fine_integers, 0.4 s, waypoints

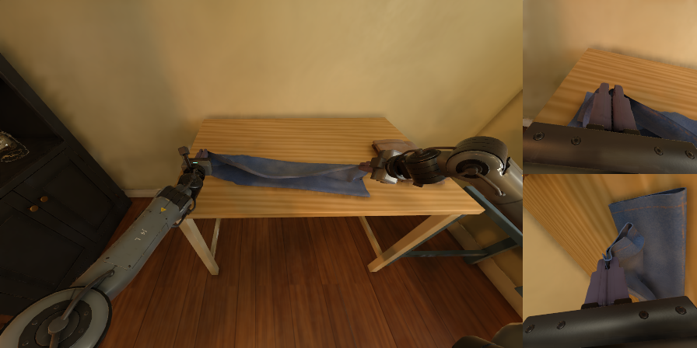R 424 -604 907, 69 -27 -67, -40 64 -66, 4. L 827 -140 895, 87 -48 -13, -49 -87 0, 6. Base. Head -32 45. Camera 229 -43 1333, 60 -37 -71, -53 -85 0
42425,-60447,90653,-8691,22712,-7253,406,82660,-14022,89462,20762,-5379,18132,635,0,0,0,-5582,7850

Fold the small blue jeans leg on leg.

41298,-59817,89930,-8600,22350,-7896,37,82668,-14004,89464,20766,-5364,18148,726,-9,3,1,-5558,7850
